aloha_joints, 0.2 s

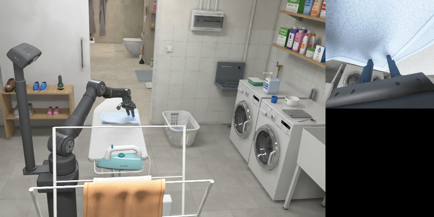R joints -57 60 48 -5 53 -167, 465 658 900, 24 25 -94, -72 69 0, 40. Camera 296 -1569 1928, 17 90 -39, 98 -16 7
[-0.994, 1.040, 0.837, -0.081, 0.923, -2.920, 0.36]

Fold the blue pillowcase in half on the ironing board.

[-0.994, 1.041, 0.838, -0.081, 0.921, -2.920, 0.36]
